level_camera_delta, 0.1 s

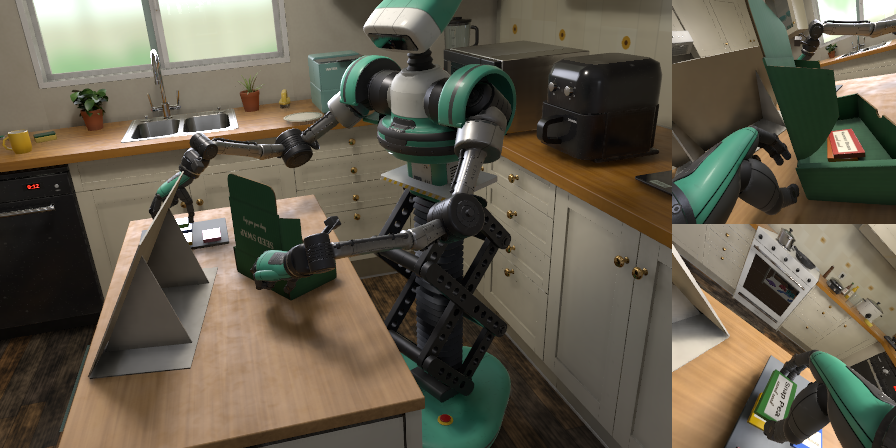R -487 573 1461, -2 100 -2, -98 -2 -20, 65, tips 15 7 125, 24 87 126, 7 86 125, -10 43 56, -22 42 51. L -177 606 1121, -13 88 46, 88 31 -36, 34, tips 15 -22 124, 23 -71 125, 7 -71 125, -10 -40 66, -21 -39 60. Base. Camera 1516, -3 39 92, 100 8 0

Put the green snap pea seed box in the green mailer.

R554493496500494499485t501512500i500495500m500494499r500500500l500500500 L500500500500500500499t500500500i500500500m500500500r500500500l500500500 B500500500
